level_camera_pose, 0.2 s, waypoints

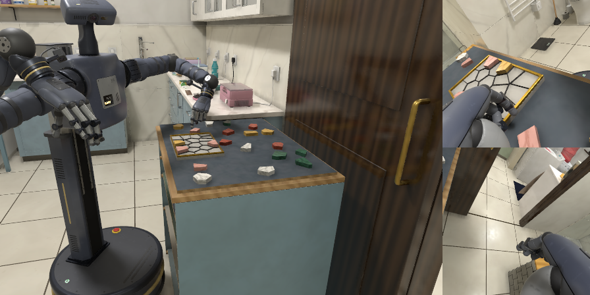R -332 235 681, 0 100 0, 96 0 -27, 96, tips 15 -12 123, 21 106 124, 4 106 125, -13 107 122, -28 104 102. L -124 433 1438, -21 98 2, 21 3 98, 39, tips 15 -10 124, 15 -83 125, 6 -44 74, -10 -40 66, -22 -39 60. Base. Camera 1334, 0 36 93, 100 -1 0
R417559420500600500596500473096t500500500i500500500m500500500r500500500l500500500 L469608610479598502521503598039t500500500i500500500m500500500r500500500l500500500 B500500500

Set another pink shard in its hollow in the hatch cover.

L470611612480598504529502596039m501500500
